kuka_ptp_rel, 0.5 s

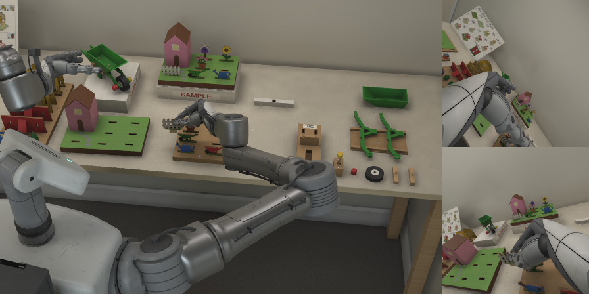R joints 74 59 -91 100 14 -4 140, 709 -50 107, -5 83 -56, 100 9 4, 0, tips 18 44 133, 18 57 135, 7 48 68, -11 47 60. L joints 75 63 -28 133 -130 98 -19, 575 130 374, 72 -66 -21, -60 -74 30, 104, tips 9 10 133, 25 -112 135, 6 -113 135, -11 -113 131. Torso joints 570. Base. Camera -623 -565 1358, 70 20 -69, 27 -96 -1

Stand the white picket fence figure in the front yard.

R: PTP_REL {A1 1.59, A2 -10.99, A3 1.28, A4 3.02, A5 -3.39, A6 -14.12, A7 5.16}
